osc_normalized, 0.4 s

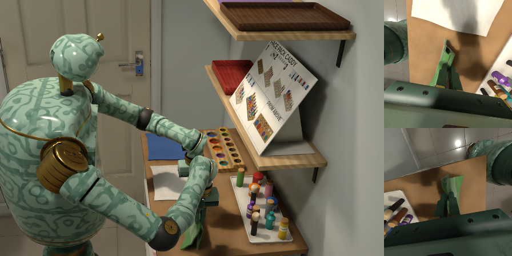R 455 -68 902, 0 1 -100, -100 0 0, 7. L 459 103 903, 0 2 -100, 100 -1 0, 7. Base. Camera 207 -1211 1896, 16 86 -48, 99 -16 4

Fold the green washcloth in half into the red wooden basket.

[-0.002, 0.001, 0.322, 0.000, 0.000, 0.000, 0.86, 0.005, -0.001, 0.328, -0.003, 0.008, 0.014, 0.86, 0.000, 0.000, 0.000]
